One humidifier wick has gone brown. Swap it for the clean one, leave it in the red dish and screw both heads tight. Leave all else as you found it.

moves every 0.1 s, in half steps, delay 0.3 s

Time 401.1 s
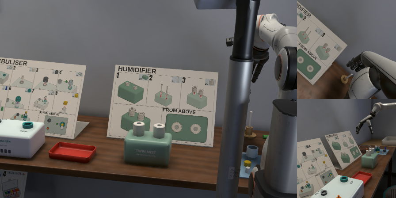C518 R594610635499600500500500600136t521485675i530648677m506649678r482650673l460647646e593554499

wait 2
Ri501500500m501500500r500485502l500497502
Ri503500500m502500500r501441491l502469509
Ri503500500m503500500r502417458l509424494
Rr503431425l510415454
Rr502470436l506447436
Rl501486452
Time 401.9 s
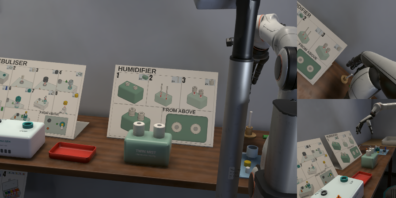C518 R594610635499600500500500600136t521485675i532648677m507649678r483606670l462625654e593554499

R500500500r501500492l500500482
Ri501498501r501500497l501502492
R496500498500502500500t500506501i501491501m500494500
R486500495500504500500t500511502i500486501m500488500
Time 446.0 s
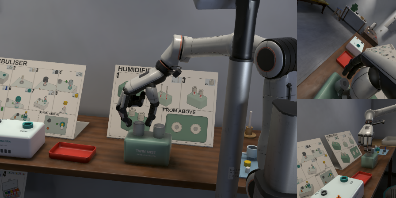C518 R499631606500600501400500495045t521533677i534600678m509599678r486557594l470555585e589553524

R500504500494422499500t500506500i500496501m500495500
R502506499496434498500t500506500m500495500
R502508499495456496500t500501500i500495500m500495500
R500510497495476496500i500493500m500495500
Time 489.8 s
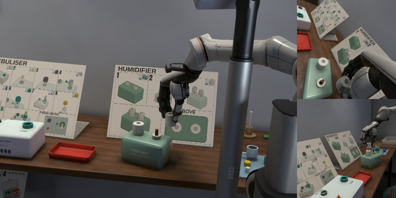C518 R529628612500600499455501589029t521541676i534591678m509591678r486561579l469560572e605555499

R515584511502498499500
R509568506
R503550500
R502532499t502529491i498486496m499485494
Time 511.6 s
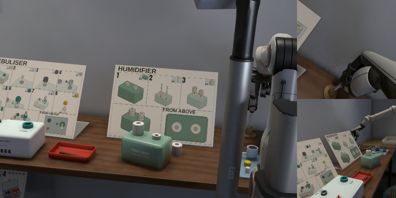C518 R615635671502599510517490598000t521558676i534574678m508577678r486559580l469559573e597554531

hold
hold
hold
R502498499
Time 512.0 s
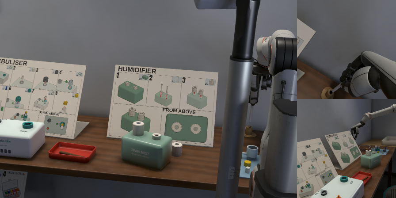C518 R615628671502599510517490598000t521558676i534574678m509577678r486561580l469559572e597554530

R500498497
R491496492
R481492484500498500500
R464488472500496500500
R448484459500494500500
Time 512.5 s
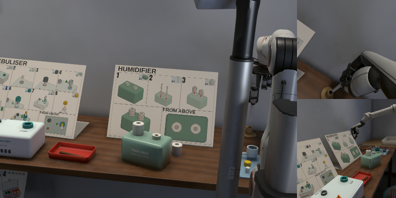C518 R615628671502600510517490598000t521558676i534574678m509577678r486561579l469559572e597554530

R433480450500494500500
R423476442500494500500
R419476440498492501500
R418476439498492501500
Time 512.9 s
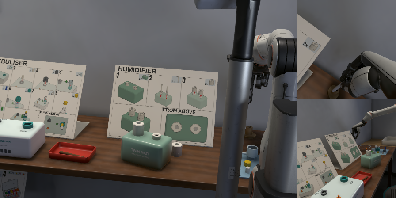C518 R606625664502599510514489598000t521558676i534574678m509577678r486561579l469559572e595553524

R419478440498492501500
R418476439498492501500
R418476439497492502500
R418478439497492502500
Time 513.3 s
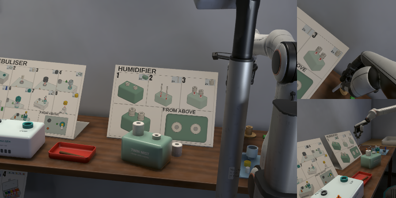C518 R588620651502599511509489599000t521558676i534574678m509577678r486561579l469559572e594553509

R419478440497492502500
R419478440497492502500
R418476439497492502500
R418476439498492501500
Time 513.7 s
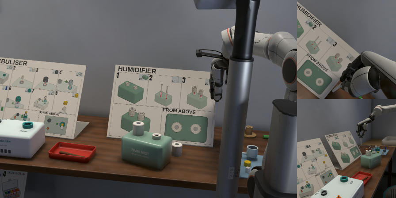C518 R570615638501599511503488599000t521558676i534574678m509577678r486561579l469559572e598554498

R419478440498492501500
R416478440497492502500
R415476438497492502500
R417476442497492502500
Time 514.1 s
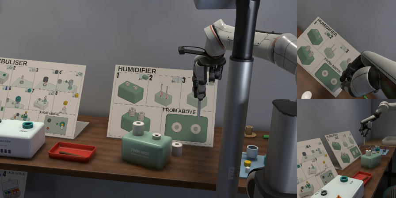C518 R552610624501599512498488599000t521558676i534574678m509577678r486561579l469559572e605556493

R416476440497492502500
R419480440497492502500
R425482446497492502500
R438490456496492501500
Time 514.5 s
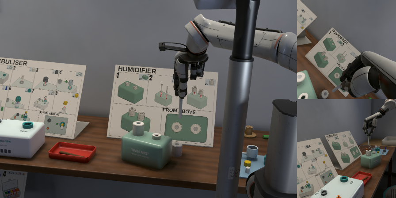C518 R534605611500599512493488599000t521558676i534574678m509577678r486561579l469559572e612557496

R454498467
R472508479
R487514489497498502500
R498516497
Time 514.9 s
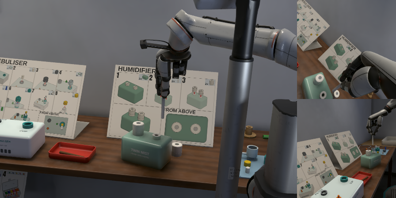C518 R519602600500599511488489599000t521558676i534574678m509577678r486561579l469559572e613556502

R502512499
R502508499
hold
R501500502
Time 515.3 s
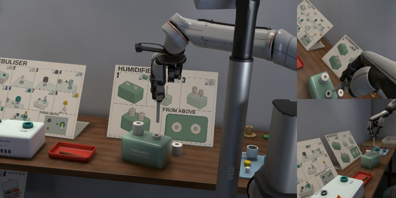C518 R516605598499599510487490599000t521558676i534574678m509577678r486561579l469559572e613555504

hold
hold
hold
hold
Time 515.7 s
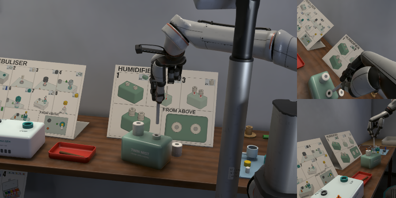C518 R516606598499600510487490599000t521558676i534574678m509577678r486561579l469559572e613555504

R503498500
R506500501
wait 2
R500498500
hold
R503500500
R503504500
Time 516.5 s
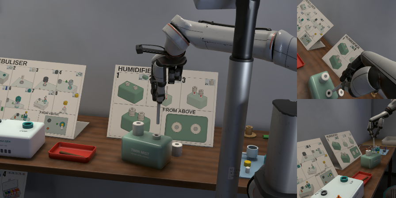C518 R516606598499600510487490599000t521558676i534574678m509577678r486561579l469559572e613555504

R501512502
R498518501
R500524503
R500528503503500500500
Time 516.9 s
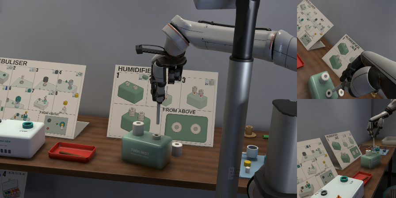C518 R516607598499600510487490599000t521558676i534574678m509577678r486561579l469559572e613555504

R501528502
R502526499
R502520499
R502514499
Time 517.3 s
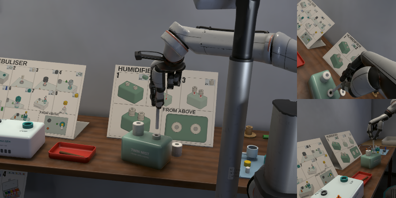C518 R516612599499599510487489599000t521558676i534574678m509577678r486561579l469559572e613555504

R501508502
R501504502
R502502499
hold
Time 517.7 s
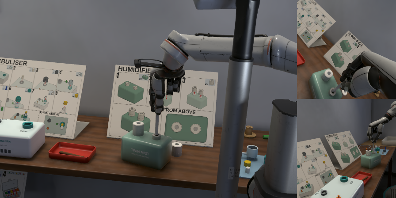C518 R516617598499599511487489599000t521558676i534574678m509577678r486561579l469559572e613555504

hold
hold
R503504500
R503510500
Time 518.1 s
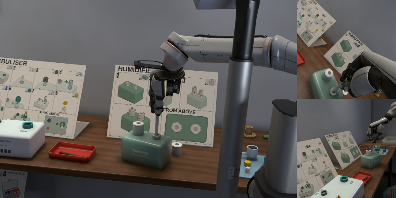C518 R516617598499599511487489599000t521558676i534574678m509577678r486561579l469559572e613555504

R502520499
R502528499
R503536498
R503542498
R503542498t501505498i499499499m500499499r500499502l501499502
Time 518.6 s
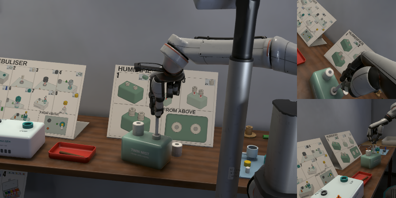C518 R516620598499599511487489599000t521558676i534574678m509577678r486561579l469559572e613555504

R503540498498502501500t500493500i501512502m500507500r500499506l501499505
R503532500t500486500i500515500m500513500r500495510l501497510
R503524500t500484500i501517501m500513500r500497511l500498506
R503514500t500490500i499507498
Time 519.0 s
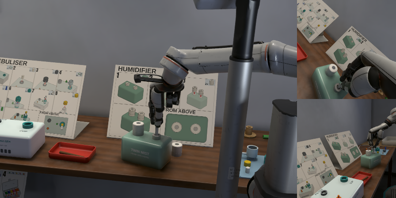C518 R516629598499599511487489599000t521557676i534575678m509577678r486561580l469559573e613555504

R502506499i500502499m500502500r500500503l500500502
Rr500500502
R502500499502498499500l501500502
Rt500501500l501500502
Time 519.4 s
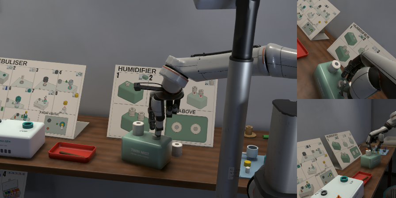C518 R516635598499599510488490599028t521542676i534592679m509591677r486557592l469556581e612555505

R501498502500498500500l501499502
R501498502
hold
hold
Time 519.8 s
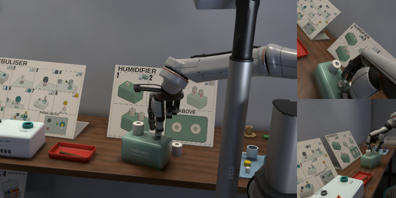C518 R516635598499599511487489599028t521542676i534591678m509591678r486557594l470556583e612555505

R502494499
R503486500
R510476507500498500500
R517474517497494500500t500496500i500504500m500504500
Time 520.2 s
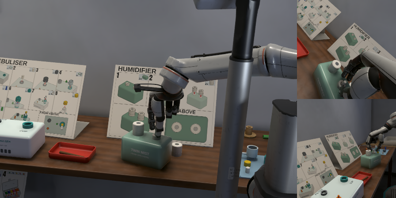C518 R516635598499599511487489599027t521542676i534591678m509591678r486557594l470555585e612555504

R530478530497488500500t500490500i500509500m500509500
R542486541496484498500t500488500i500511500m500511500
R551504549493480498500
R556524556493476498500
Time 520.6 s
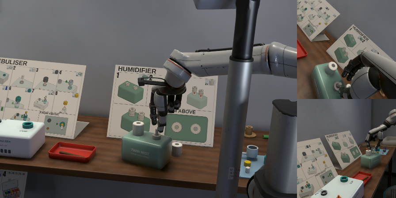C518 R518630600499600509483490598032t521540676i534593678m509593678r486557594l470555585e613555503

R553544553494474499500
R548556544494476499500
R538560534497480500500
R525554524497484500500
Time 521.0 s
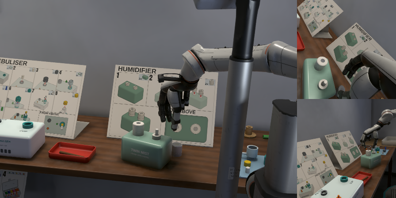C518 R529633611500600504466496594051t521530676i534603678m509603678r486557594l470555585e609556498

R514538512499490498500
R508528504500494500500
R504512499
hold
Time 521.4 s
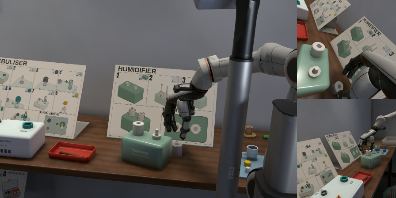C518 R536645618500600500453500588052t521530676i534603678m509603678r486557594l470555585e601554502

R502500499500500500500
R502500499
hold
hold
R500504500
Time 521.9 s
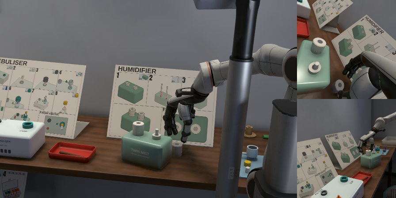C518 R536647618500600500451500587052t521530676i534603678m509603678r486557594l470555585e600554503

R500510500
R502518499
R502524499
R500528500
R500530500
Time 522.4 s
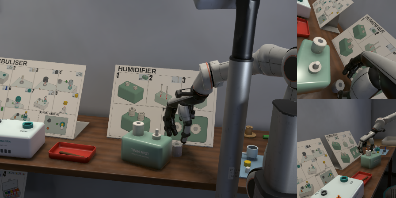C518 R536649618500600500451500587052t521530676i534603678m509603678r486557594l470555585e600554504

R502528499
R502522499t500503500i500498500m500498500
R502514499t500505500i500496500m500496500
R502508499m500496500
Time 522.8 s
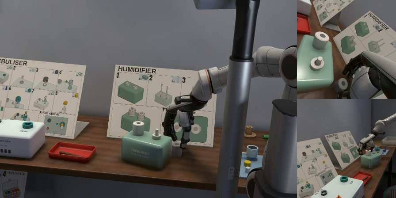C518 R536655618500600500451500587052t521530676i534603678m509603678r486557594l470555585e599553506

Rt500499500i500501500m500501500
Rt500504500i499498500m500498500r500501498l500500499
Rt500501500i500498500r500501500l500500499
Rt500504500i500496500m500496500l500501500
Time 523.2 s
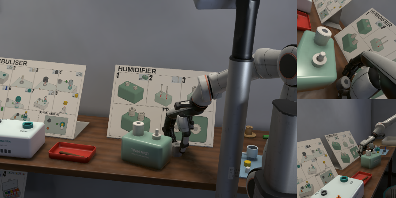C518 R536659618500600500451500587044t521534676i534599678m509599678r486557594l470555585e598553507

R501500502t500503500i500496500m500496500r500500501l500500501
Rt500503500i500496500m500496500
Rt500503500i500496500m500496500
R502498499t500503500i500496500m500496500
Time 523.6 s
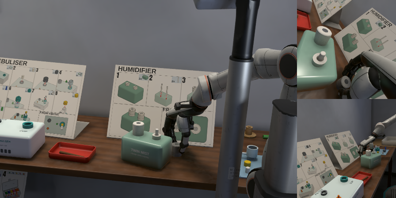C518 R536659618500600500451500587040t522536676i534597678m509597678r486557594l470555584e598553507

Rt500499500i500499500m500499500
Rt500506498i499498499m500498499r500500498l501500498
Rt501514497i499495499m500495498r500500496l501501496
Rt501520495i499492498m500492497r500500496
Ri499491498r500500496l501501496
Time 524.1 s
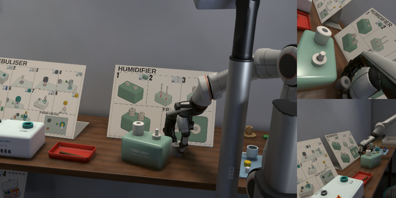C518 R536659619500600500451500587034t522537677i534593678m509593678r486557594l469555585e598553507

Rt501518495i499490497m500490496r500500496l501501496
Rr500500496
Rm500490497r499501496l500501497
Rr499501496l500501497
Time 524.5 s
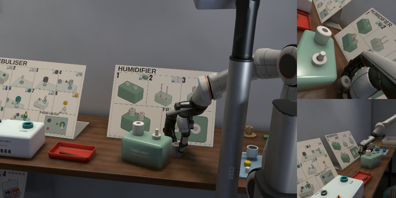C518 R536659619500600500451500587031t521541676i534593678m509593678r486557589l470557580e598553507

hold
R502494499r500501496l500501497
R500486500
R497470502
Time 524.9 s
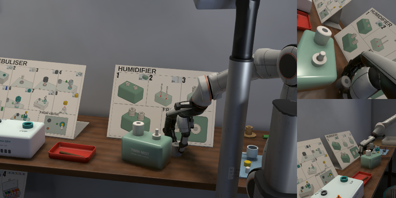C518 R536659619500600500451500587030t521541676i534592678m509592678r486558584l470558576e598553507

R492454503r500502498l500501499
R485436503500502500500
R479424498500504500500
R472416493500504500500
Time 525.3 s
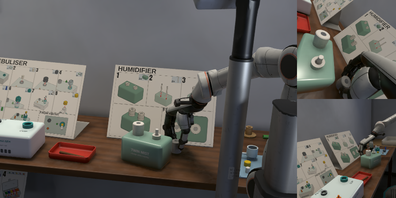C518 R535654619500600500451500587030t521541676i534592678m509592678r486559581l469559573e599553506

R466412488500504500500
R462418476499504498500
R461426464500504500500
R460436452498504501500
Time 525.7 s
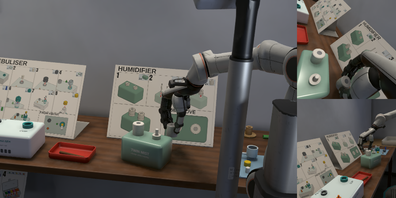C518 R530637618500600501453499588030t521541676i534592678m509592678r486560580l469560573e601554503

R460450442498504501500t503518495r499501499
R467470442
R475482446498502501500
R484494462497502500500
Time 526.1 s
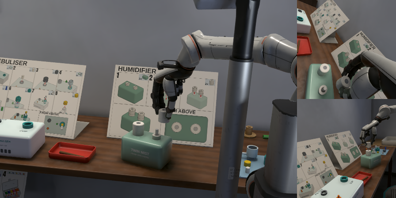C518 R521622609500600501457499590030t521541676i534592678m509592678r486560580l469560573e605554502

R492502476
R498504487
R502500496498500501500
hold
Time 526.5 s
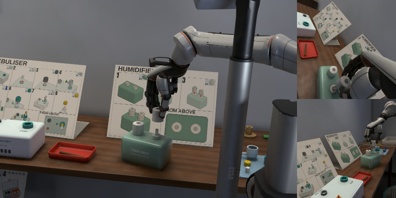C518 R516619599500600501458499591030t523541676i534592678m509592678r485561579l469560572e610555500

hold
R500506500
R500512500
R502522499
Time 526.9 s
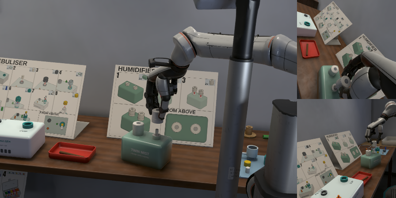C518 R516619598500600500458500591030t523541676i534592678m509592678r485561579l469560572e611556500

R503530500
R503536500
R503536500
R502532499
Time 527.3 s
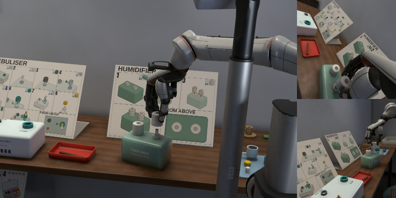C518 R516623598500600500458500591030t523541676i534592678m509592678r485561579l469560572e611556501

R502526499
R503520500
R503514500
R502508499t501518495
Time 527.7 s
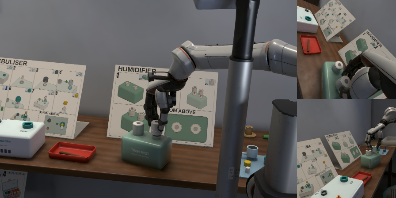C518 R516631598500600500458500591030t523541676i534592678m509592678r485561579l469560572e610555501

R502504499
hold
hold
R500500500500516500500t502528491i497486496m499486494r500500501l501499500
